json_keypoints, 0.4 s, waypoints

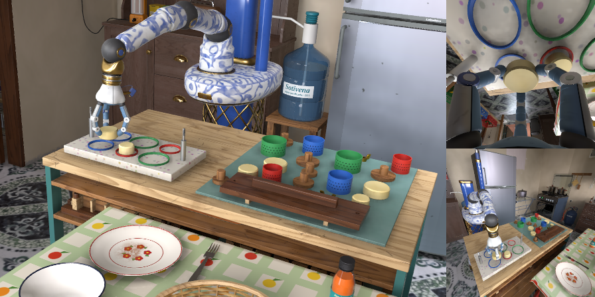R 722 -50 85, 11 -3 -99, 68 73 6, 55, tips 0 -36 146, 32 17 146, -30 18 146. Base. Camera 2038 946 698, -85 -38 -38, -43 90 6
{"arm": {"points": [708.8, -46.9, 204.3, 696.0, -77.5, 82.9, 747.4, -22.4, 87.1], "thumb": [0.0, -36.1, 146.5], "index": [32.2, 17.4, 146.5], "middle": [-29.6, 17.7, 146.3]}, "base": [0.0, 0.0, 0.000]}

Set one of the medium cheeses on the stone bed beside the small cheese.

{"arm": {"points": [717.2, -67.9, 188.5, 710.3, -93.4, 67.6, 751.7, -48.9, 71.2], "thumb": [0.0, -25.7, 143.8], "index": [19.3, 9.7, 142.5], "middle": [-18.9, 10.9, 143.1]}, "base": [0.0, -0.2, 0.000]}
